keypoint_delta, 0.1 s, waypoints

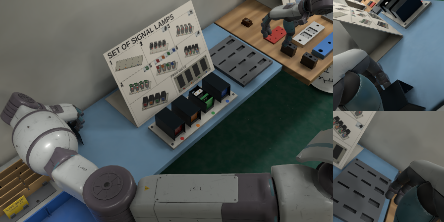R 416 1012 1165, 0 100 0, -70 0 72, 62, tips 22 17 153, 30 99 154, 6 99 155. L -341 1112 798, -10 99 13, -77 0 -64, 49, tips 22 -23 153, 30 -93 154, 5 -93 155. Base. Camera 1173, 0 78 62, 100 0 0

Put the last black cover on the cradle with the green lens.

R500500499497500504503500497t500500500i500499500m500500500 L502450499510499510487499492t501482497i500512498m500508498 B500500500
